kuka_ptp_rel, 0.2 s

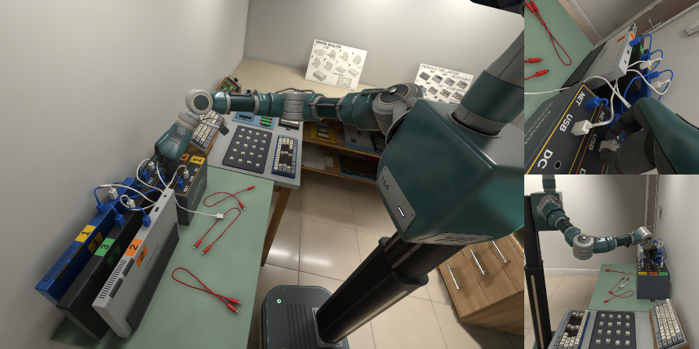R joints 46 50 -44 82 87 -60 -66, 618 -238 176, 30 -6 -95, 27 96 2, 2, tips 14 34 124, 16 58 125, 7 45 63, -10 43 56, -22 42 51. Torso joints 794. Base. Camera 440 328 716, -14 -72 -68, -99 4 16

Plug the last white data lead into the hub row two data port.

PTP_REL {A1 -1.01, A2 -0.16, A3 0.61, A4 -1.05, A5 1.05, A6 0.98, A7 -1.50}
GRIP(0.0)
SET_thumb({thumb_x 0.0, thumb_y 6.4, thumb_z -3.2})
SET_index({index_x 0.6, index_y -6.1, index_z -3.0})
